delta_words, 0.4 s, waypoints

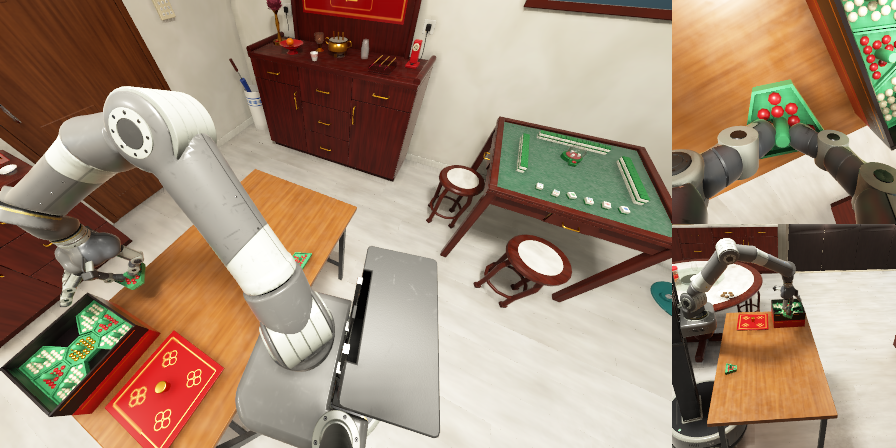R -622 615 277, -7 100 -5, -84 -9 -54, 7, tips 0 -18 175, 30 123 158, 0 13 177, -30 122 159. Base. Head -76 53. Camera 812, 0 80 60, 100 0 0

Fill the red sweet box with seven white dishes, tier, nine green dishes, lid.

R left 91 near 78 ccw 10 close 7t500510496i500500500m500484493r500500500 B500500500
